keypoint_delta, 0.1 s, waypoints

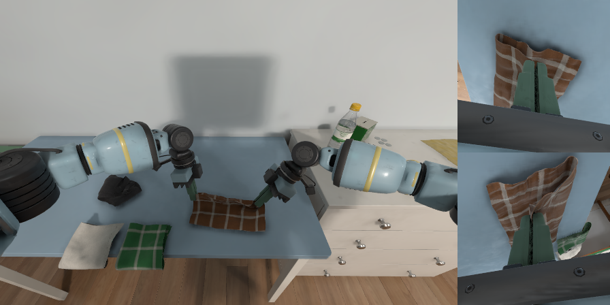R 97 474 322, -56 81 -16, 2 -18 -98, 2. L -116 478 347, 14 96 -25, 14 23 96, 2. Base. Head 0 40. Camera 1339, 0 64 77, 100 0 0

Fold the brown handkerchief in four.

R502521517500499490501500499 L503519520497499489498500498 B500500500 E497500
